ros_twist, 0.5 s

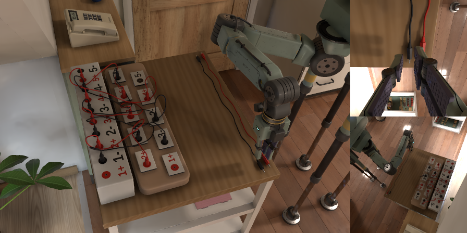R 569 248 66, 0 7 -100, -100 -2 0, 18. Base. Camera 1041 749 920, -23 -62 -75, -95 30 4

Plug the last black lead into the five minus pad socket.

twist: {linear: {x: 0.001, y: -0.008, z: -0.086}, angular: {x: 0.00, y: 0.00, z: 0.00}}
gripper: {position: 0.018}
cmd_vel: {linear: {x: 0.000, y: 0.000}, angular: {z: 0.000}}
